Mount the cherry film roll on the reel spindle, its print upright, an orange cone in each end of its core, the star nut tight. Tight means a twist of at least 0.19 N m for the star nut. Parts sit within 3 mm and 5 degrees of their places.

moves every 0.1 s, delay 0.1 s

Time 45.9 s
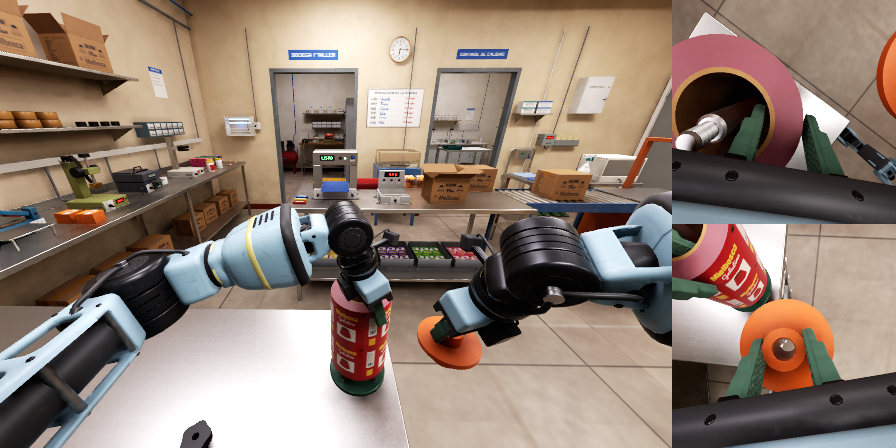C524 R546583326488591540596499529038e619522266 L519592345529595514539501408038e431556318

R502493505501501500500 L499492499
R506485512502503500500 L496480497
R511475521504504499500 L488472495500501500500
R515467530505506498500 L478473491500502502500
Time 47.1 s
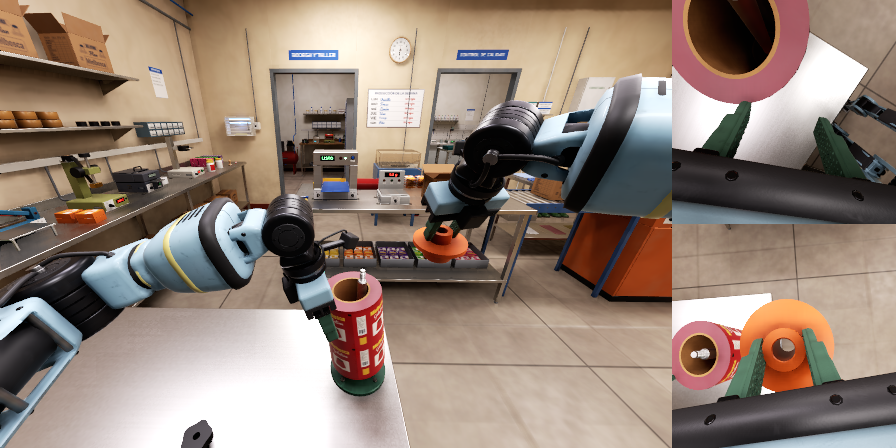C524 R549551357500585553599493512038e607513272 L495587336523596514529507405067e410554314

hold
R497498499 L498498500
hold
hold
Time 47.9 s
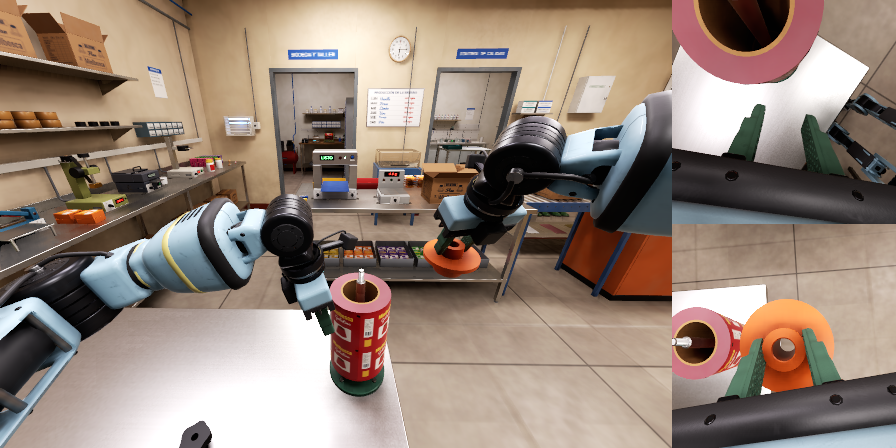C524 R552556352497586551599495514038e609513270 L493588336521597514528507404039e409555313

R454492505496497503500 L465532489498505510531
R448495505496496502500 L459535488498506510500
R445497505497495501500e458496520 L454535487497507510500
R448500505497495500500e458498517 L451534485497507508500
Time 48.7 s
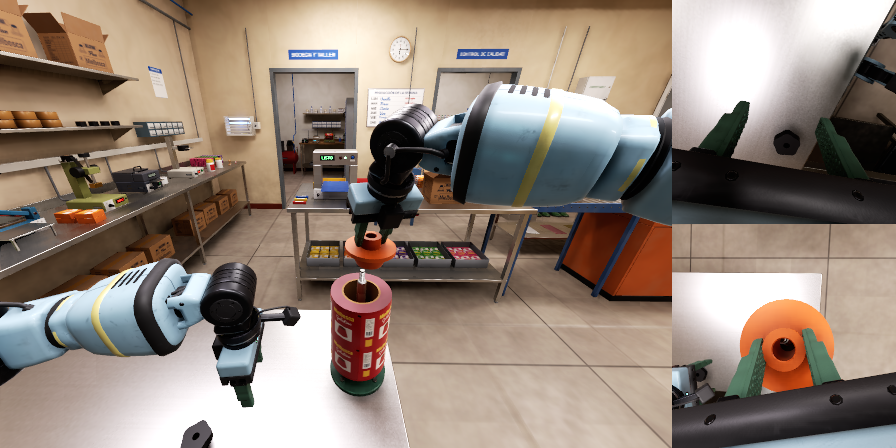C524 R514555355490591541597500525038e580512285 L457616324500600505509505400070e384564298

L449523487497506500500
L457525489497505500500
L469527492498504499500
L482526496
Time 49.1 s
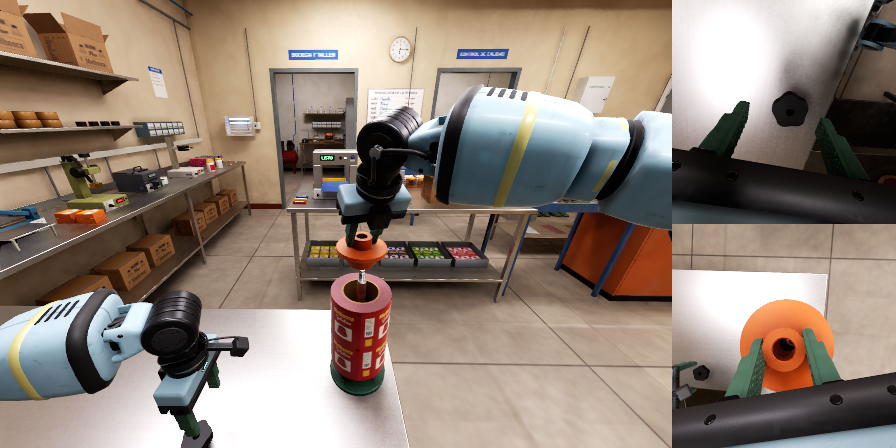C524 R511555356489591541596500526038e577513286 L435627319500600500500500400070e369564282

L493521499
L498512500
hold
hold
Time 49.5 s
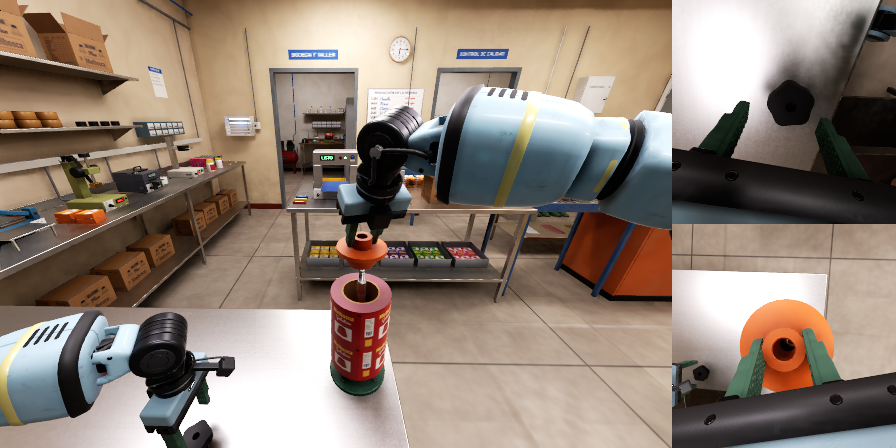C524 R511555356489591541596500526038e577513285 L430636318501600500498500400070e366566278

hold
hold
L501500501
R500500501
L501500501
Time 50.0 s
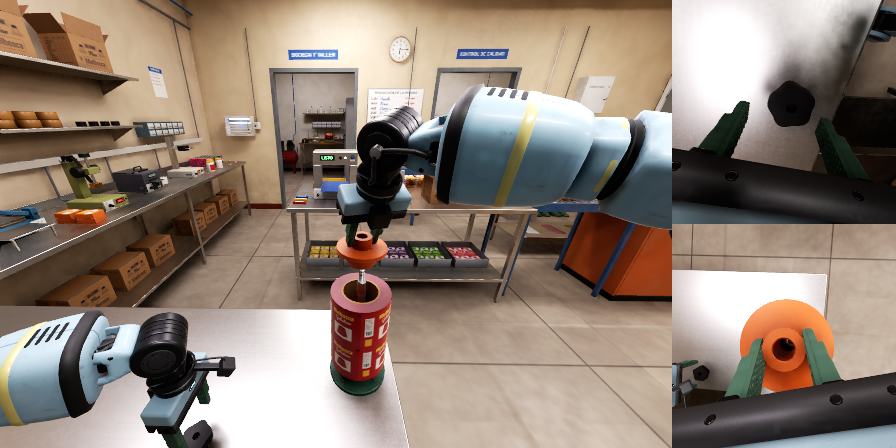C524 R511555356489591541596500526038e577513286 L430636318501600500498500400070e367566278

hold
hold
hold
L501510497
L502519495500500501500
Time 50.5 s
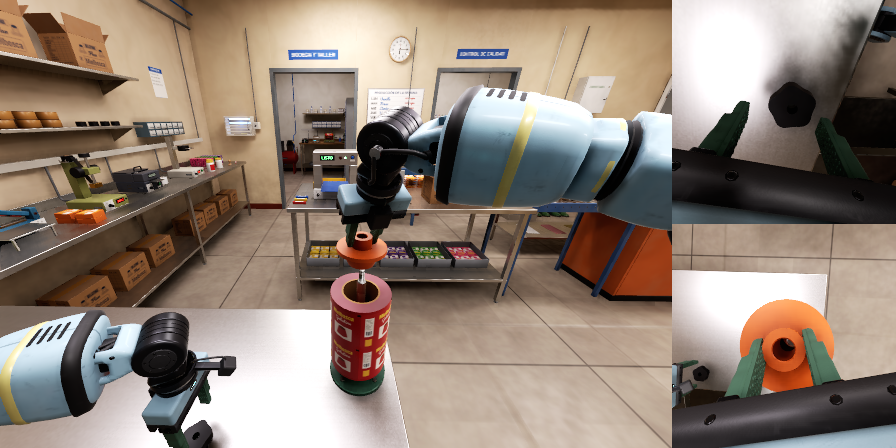C524 R511555356489591541596500526038e577513286 L431636318501600500498500400070e367566278

L501522496
L500519499500500500460e502504503
L500512499500500500460
R500499500499500500500 L501503500500500500460
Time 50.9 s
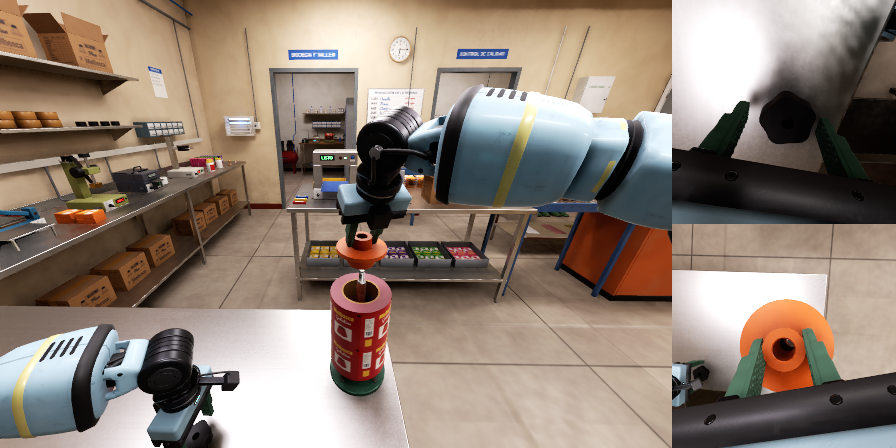C524 R511555356489591541596500526038e577513285 L431645316500600500498500400065e368569279

L500499500501500500460
L500500500500500500490
L500500500500500500490
L500500500500500500490
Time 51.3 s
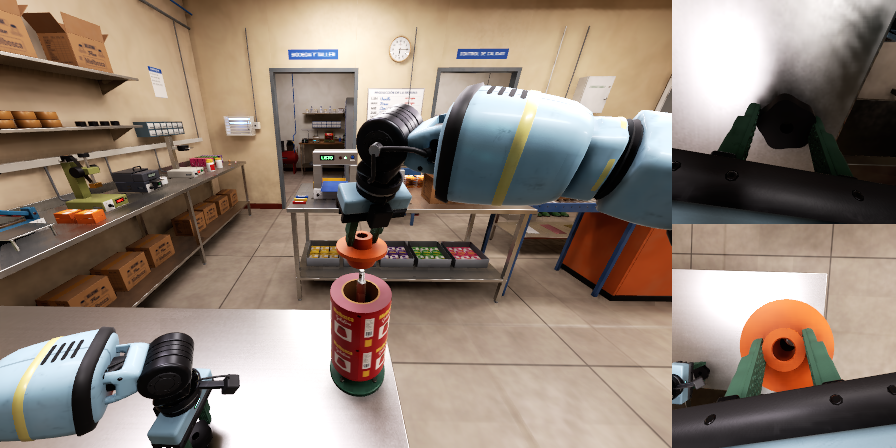C524 R511555356489591540596500526038e576513286 L431646316500600500498500400050e368569279

hold
hold
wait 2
R501503500 L500493500
R503509500 L500483500
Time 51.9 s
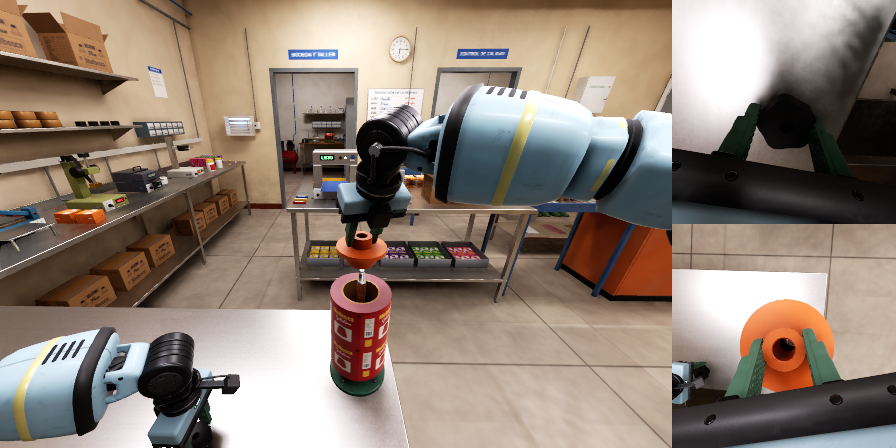C524 R511555356489591540596500526038e576513285 L431645316500600500498500400050e368569279

R503514500 L502472501500501499500
R502515501 L506465504500502498500
R501515500 L513463508499504497500
R500515500 L522464514499506495500
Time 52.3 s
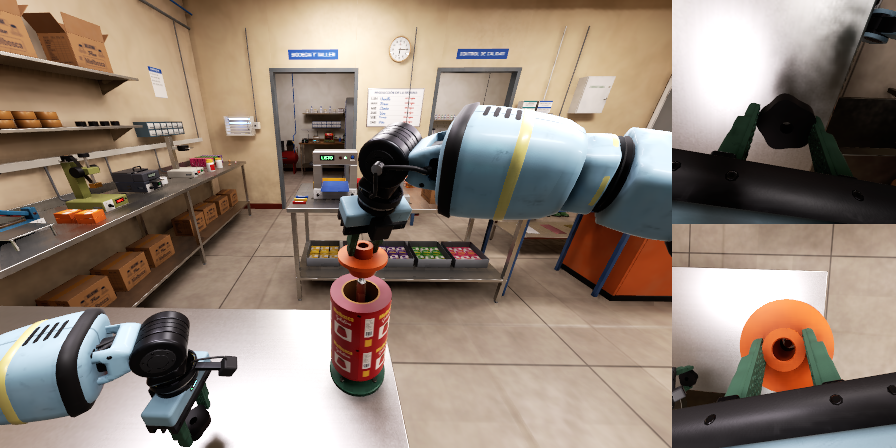C524 R512561356489591540596500526038e578515286 L433632318502600500496500400050e367565278

R501515500 L528465519499507494500
R500515500 L528465521499507495500
R500515500 L526465522500506497500
R500517499 L524465523500505499500
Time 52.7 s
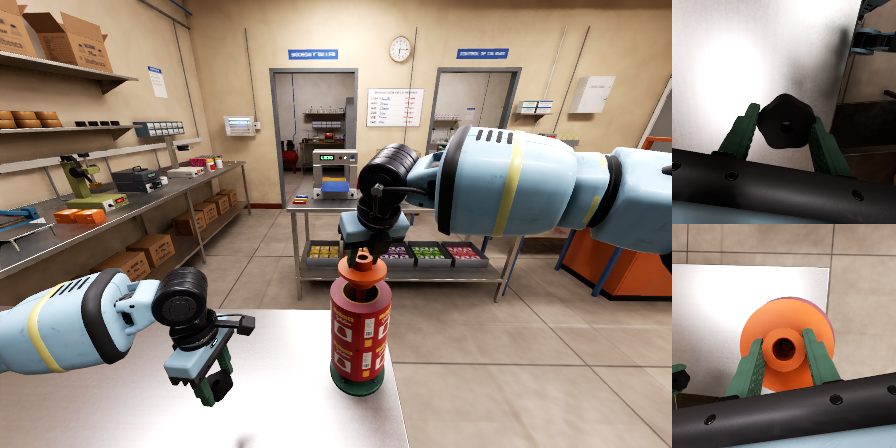C524 R512568356489591540596500526038e579518287 L444617326509600498486500401050e372563286

R500518500 L522464524500504501500
R500519500 L521464525501503503500
R500518500 L519465525502502504500
R500517500 L517467524502501505500
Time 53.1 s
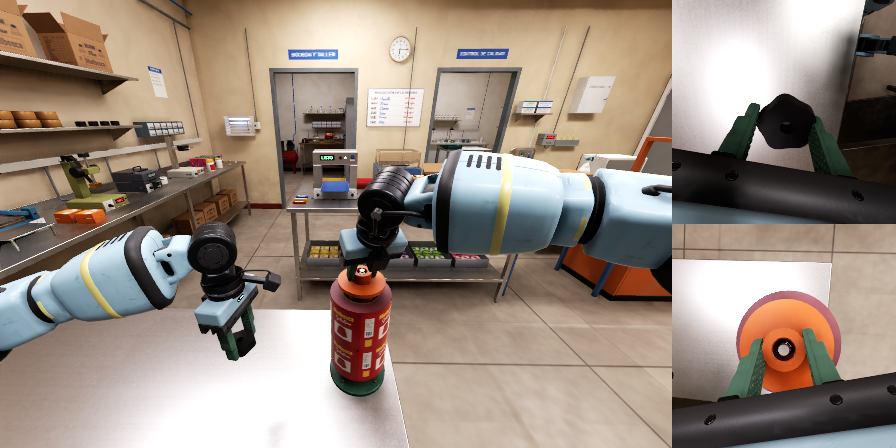C524 R512576356489591540596500526038e580521289 L454601337507600498480500402050e383559298

R500512500 L513472520501501505500
R500506500 L509479515501501504500
L506487509
R500500499 L502495503
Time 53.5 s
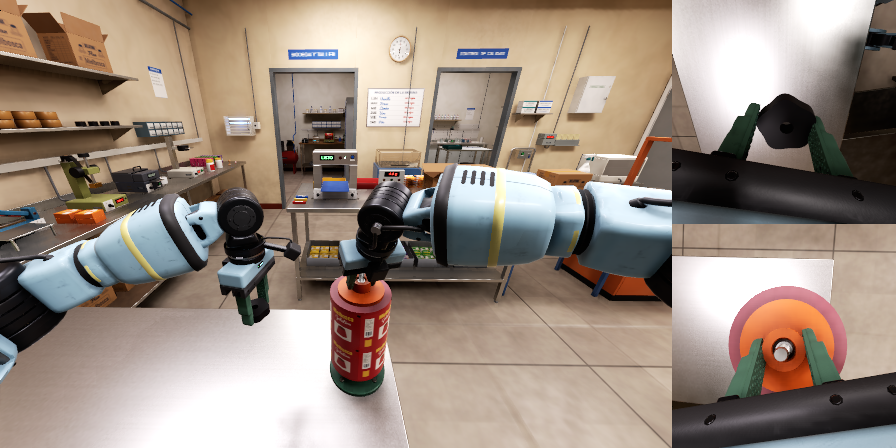C524 R512581356489591540596500526038e580524290 L459590345500600500478500402050e394553306

hold
hold
hold
R500500500500500500522
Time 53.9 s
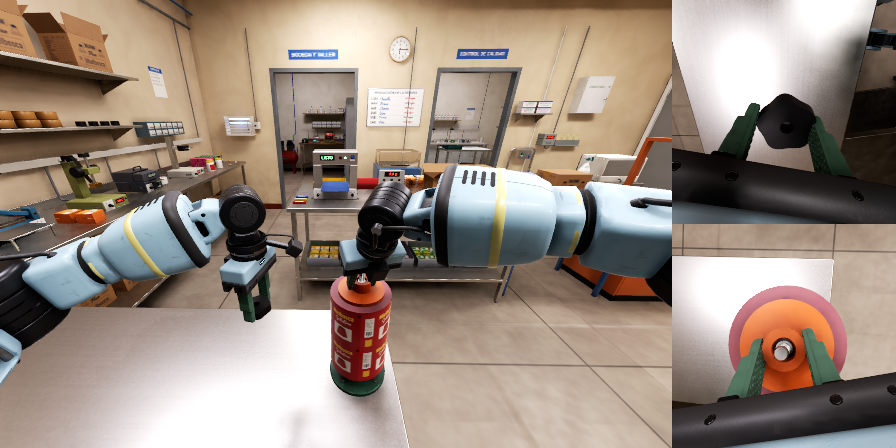C524 R512581356489591540596500526038e581523290 L459589346500600500478500402050e396553307

L500499500
hold
R500500500
R500495498 L503496503500499499500
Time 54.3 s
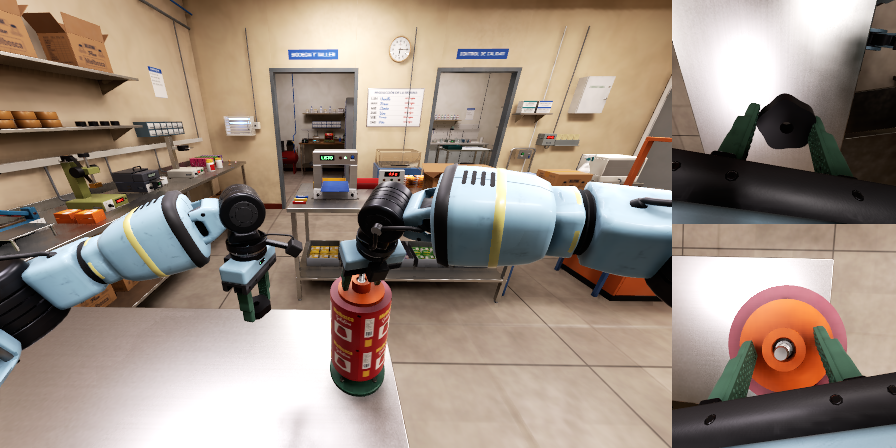C524 R512581356489591540596500526060e581524290 L459589346500600500478500402050e396553307

R501485496 L508488508499498496500
R503473492 L515480512499497493500
R506465488 L521474516498496491500
R516467484500499501500 L530470517498496491500
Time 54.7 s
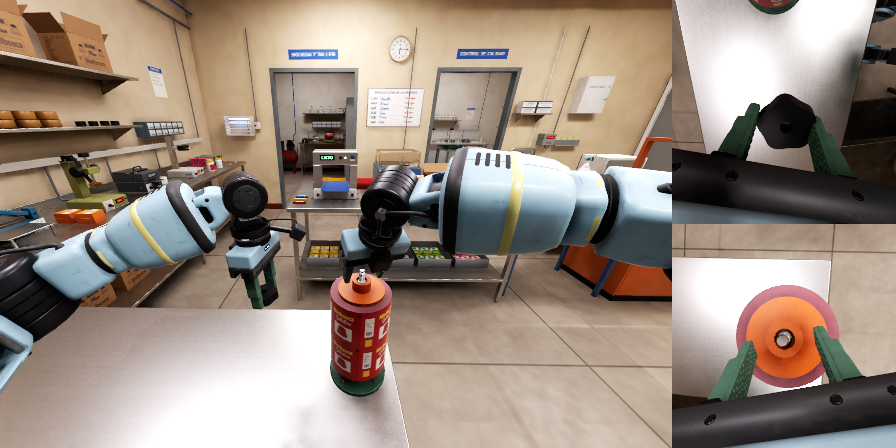C524 R513572353489591540596500526060e582520288 L464583350508600499482500402050e399551309

R532478480501498502500 L539469516499497493500
R546488477501497503500e550496475 L547473513e542481513
R551493476500497503500e552500471 L552477508501500500500e547474510
R550495474499498502540e548504469 L552482503502501503500e550472506
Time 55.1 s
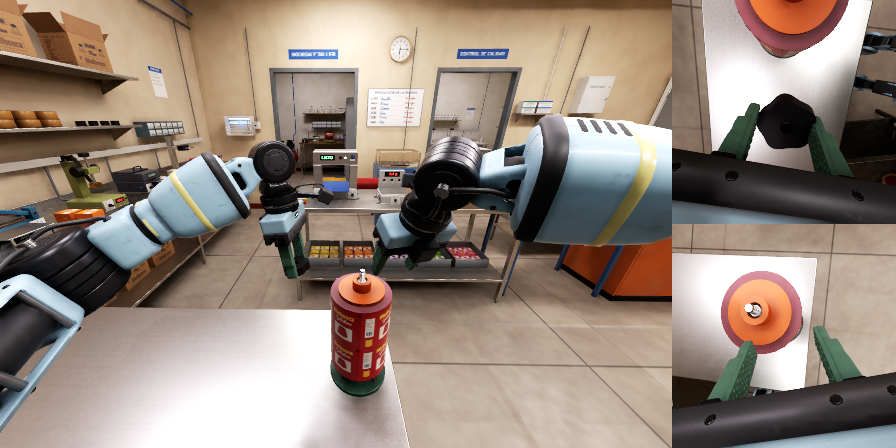C524 R528563344485590541596503530060e597516280 L482570357516599497486499401050e413545314

R548494472498499501540e544505467 L551487500502502506500e556476503
R543494472497501500540 L547492498502503508500e557483500
R536493473496503499533 L542495497502503508500e552488497
R527492476496503498500 L534496497501503506500e543490495
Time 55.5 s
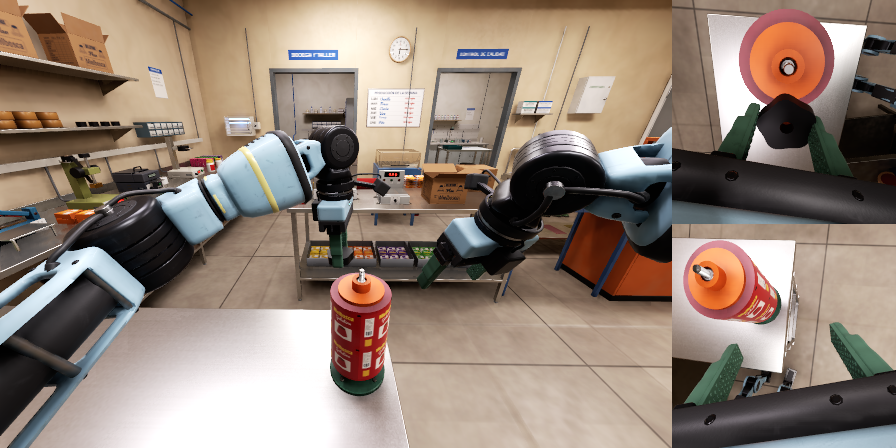C524 R548561333484591539595505530099e616518266 L504566357506600499482500402050e437535316

R518493481495503498500 L524497497501502505500
R510494488496503498500 L514498498501501503500
L505499500501501501500
hold
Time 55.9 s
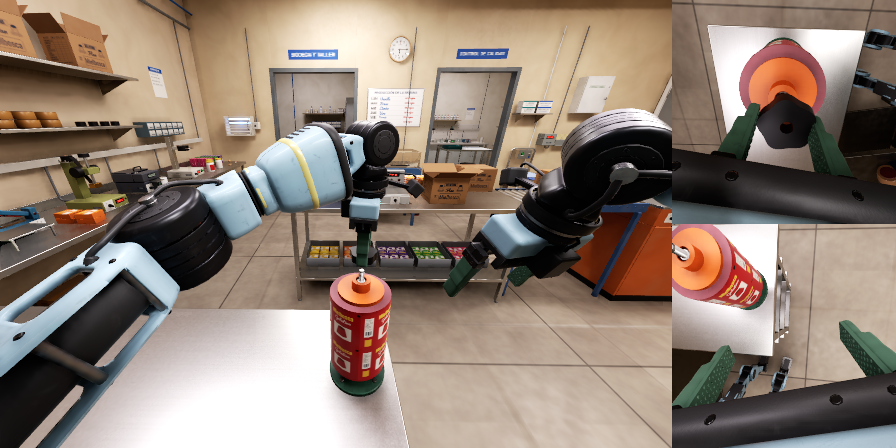C524 R555558325488593535597504525110e622517259 L513564356500600500479500402050e453531314

hold
L500500500
L500503500
L499508502
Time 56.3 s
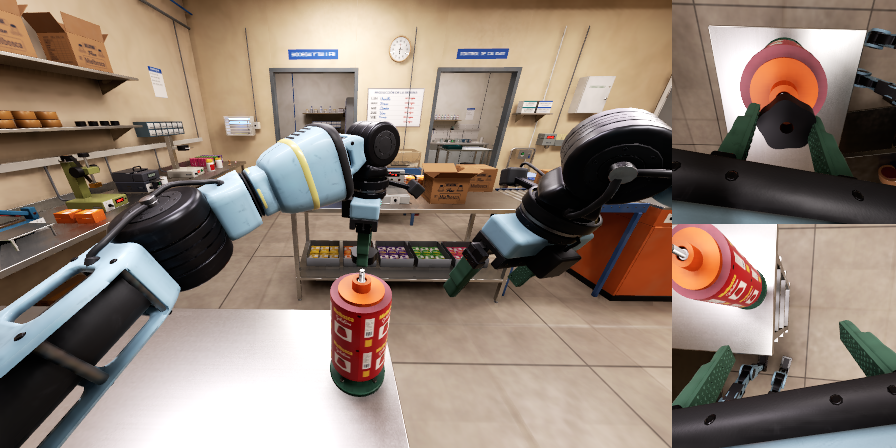C524 R555558325488593534597503525110e622517259 L513564356500600500479500402050e453531313

L499510503
R500500500 L499509502
L500508501
L500508500
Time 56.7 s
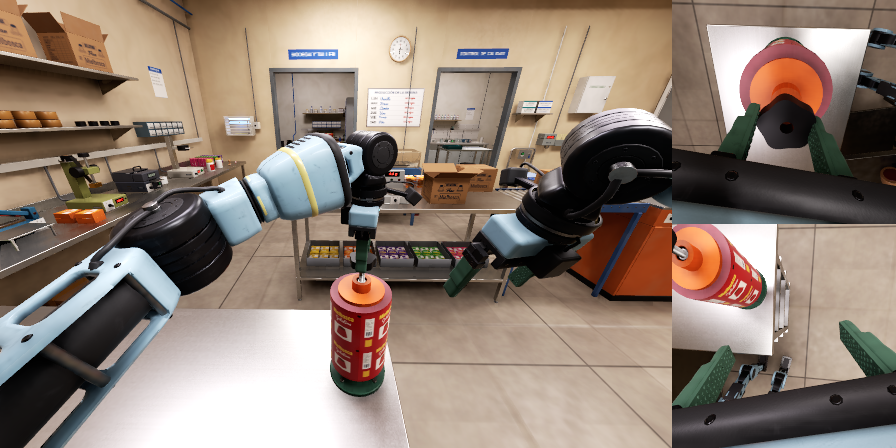C524 R555558325488593534597504525110e622517259 L513568357500600500479500402050e452533314

L500508500
L500508500499500500500
L500508500
L500507500
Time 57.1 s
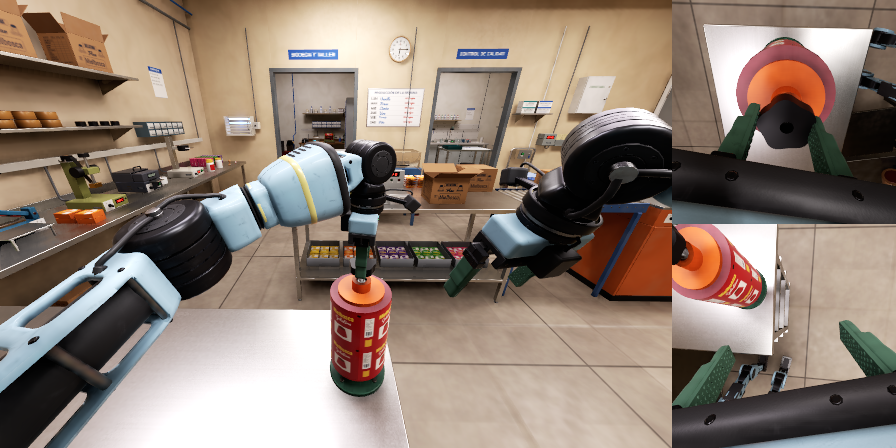C524 R555558325488593534597503525110e622517259 L513572357500600499479499402050e451536315

L500505500
hold
hold
hold
L500501501500500500540
